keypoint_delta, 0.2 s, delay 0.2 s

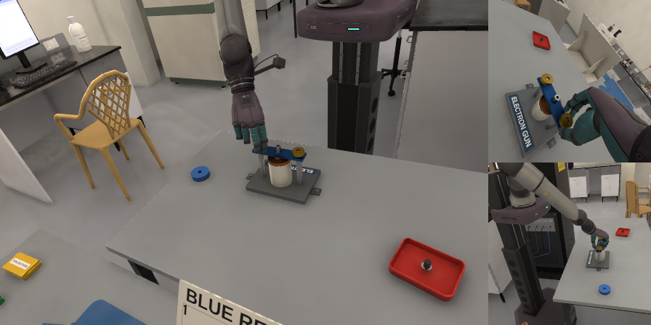R -31 452 676, 0 100 0, 12 0 -99, 28, tips 15 23 125, 24 69 127, 6 63 126, -10 40 66, -21 39 59. Base. Camera 578, -9 60 80, 99 15 0

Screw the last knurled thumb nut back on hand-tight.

R501501500507501483497501525t502528490i498480494m499485493r500500497l501501498 B500500500
